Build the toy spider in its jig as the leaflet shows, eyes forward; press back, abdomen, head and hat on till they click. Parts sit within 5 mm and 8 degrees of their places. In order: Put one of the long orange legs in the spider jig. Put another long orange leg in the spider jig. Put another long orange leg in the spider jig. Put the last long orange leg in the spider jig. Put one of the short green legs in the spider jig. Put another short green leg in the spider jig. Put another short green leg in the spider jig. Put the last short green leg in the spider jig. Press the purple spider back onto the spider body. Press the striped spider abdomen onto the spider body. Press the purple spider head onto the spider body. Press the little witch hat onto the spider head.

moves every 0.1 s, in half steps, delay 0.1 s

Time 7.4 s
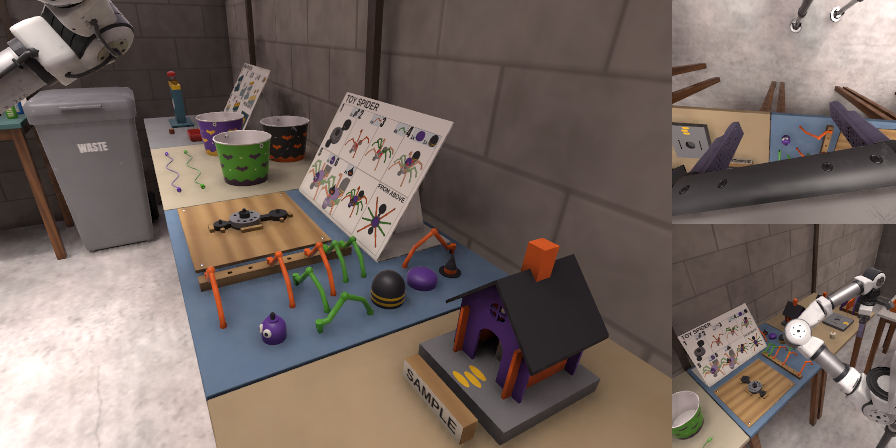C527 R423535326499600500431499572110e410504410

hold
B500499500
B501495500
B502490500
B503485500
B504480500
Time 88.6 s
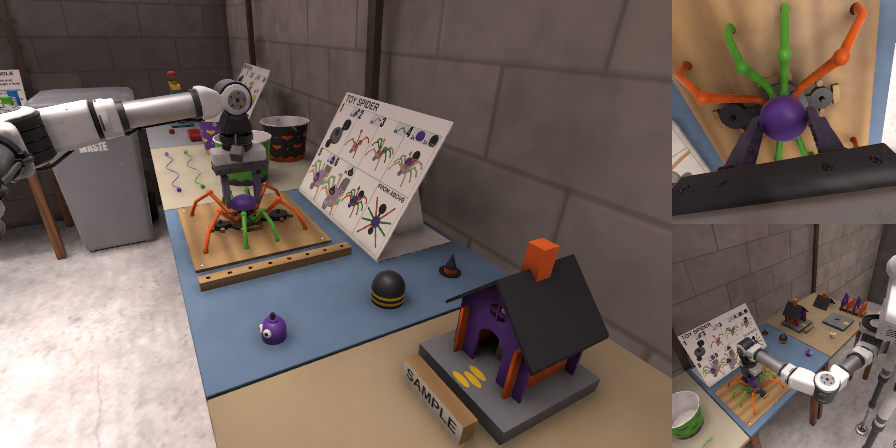C527 R448595451500600499410499456055e376543399

R500502500501500498500
R499506502503500497500
R499510502
R500512500
R501512498
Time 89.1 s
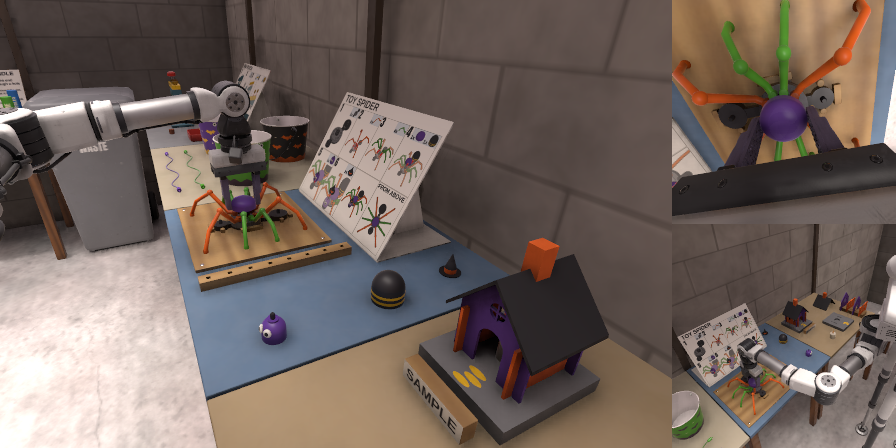C527 R448596451501600501410501456055e375544398

R500510500
R500510500
R500512500
R500510500
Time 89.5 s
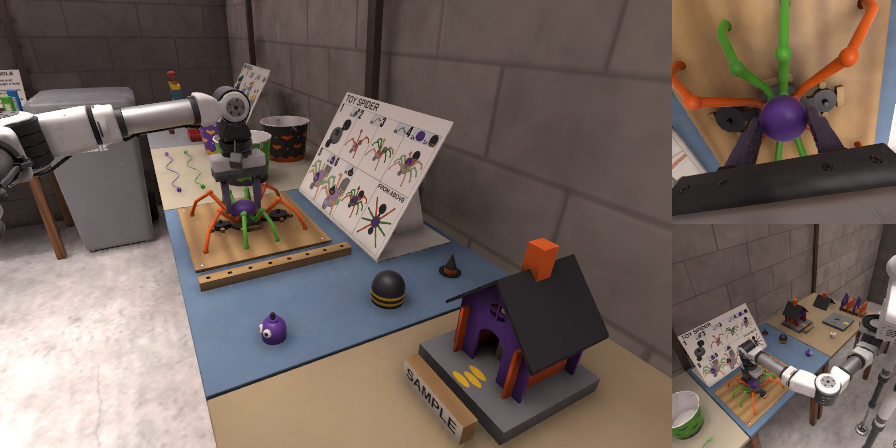C527 R448599451501600501410501456055e375545398

R500514500
hold
hold
R500506500
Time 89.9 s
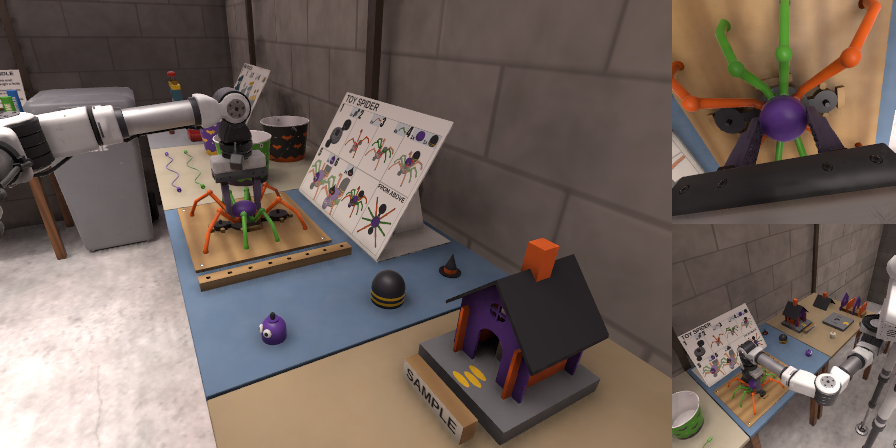C527 R448599451501600501410501456055e375546398

R500500500
R500494500
R500490500
hold
hold
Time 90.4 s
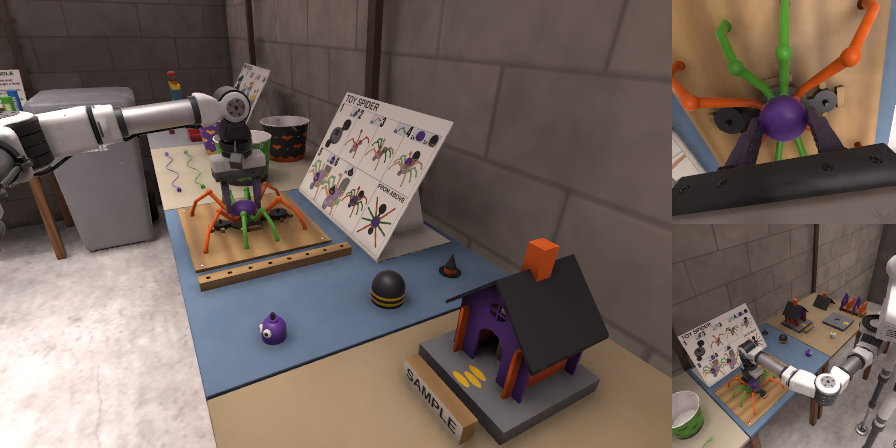C527 R448598451501600501410501456055e375545398

hold
R500502500
R500506500500500500510
R500506500500500500509
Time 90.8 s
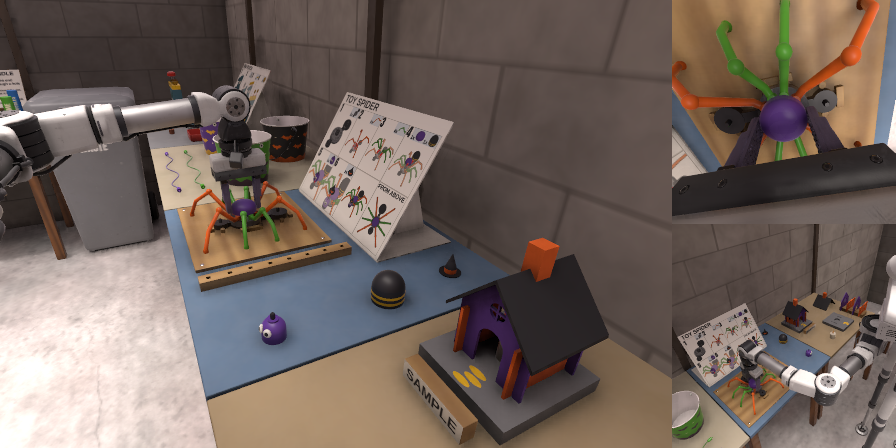C527 R448598451501600501410501456055e375545398

hold
hold
hold
hold
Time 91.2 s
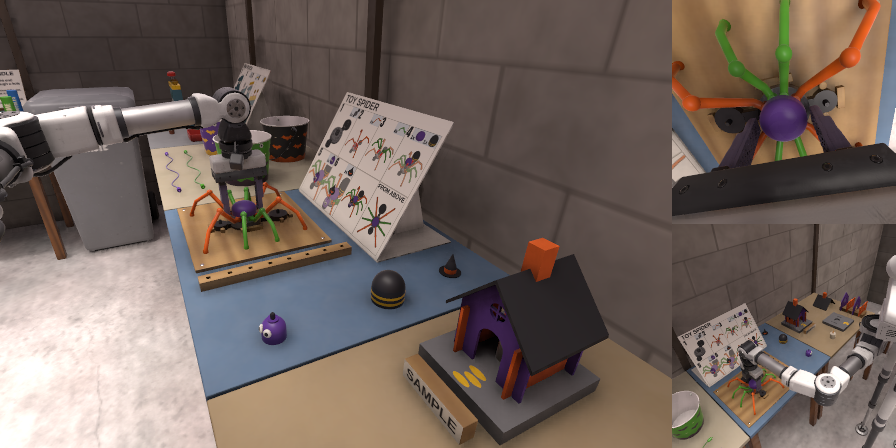C527 R448599451501600501410501456064e375545398

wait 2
R500476500
R504450495
R526434477498498499500
R554436454496496498512
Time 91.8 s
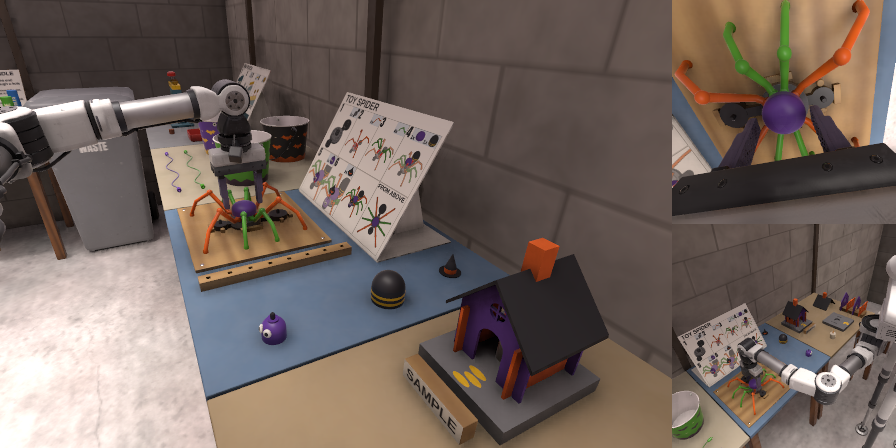C527 R448594451501600501410501456064e375543398

R576460433496494498500
R591484420495490496500
R598496414492488494500
R599500415492486494500
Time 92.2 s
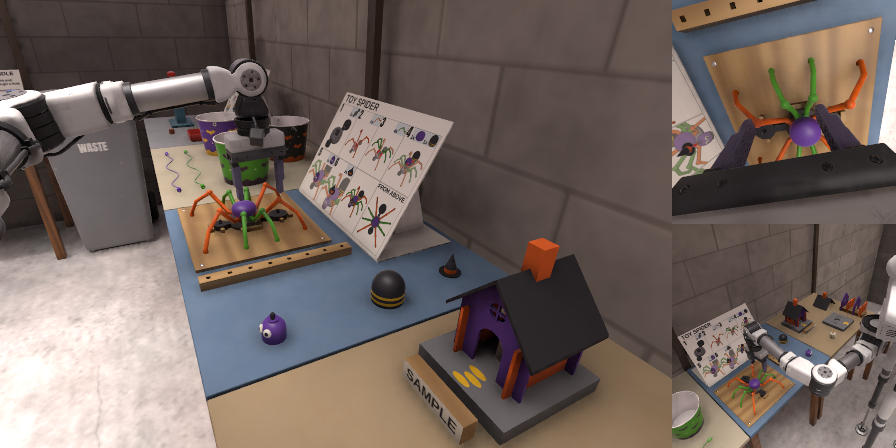C527 R463584438503600499413502451076e381538400

R600500413490486493500e560510518
R600500413490486493500e561512516
R598500414490486493500e566508514
R598500414490486493500
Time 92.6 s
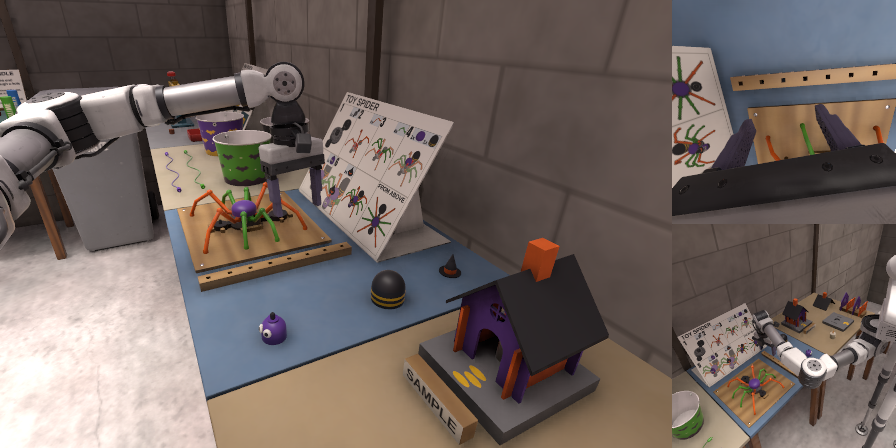C527 R485584419507599492418502442076e394539404

R599500415492486494500
R598500414492486494500
R594500417494490495500
R586504425494492495500
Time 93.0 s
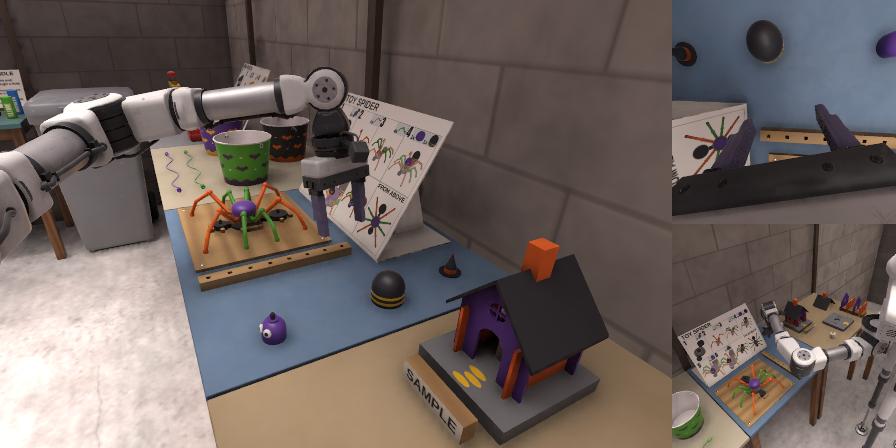C527 R506584400512598487425501434076e410540406

R564516445
R536524468498498499500
R515518487
hold
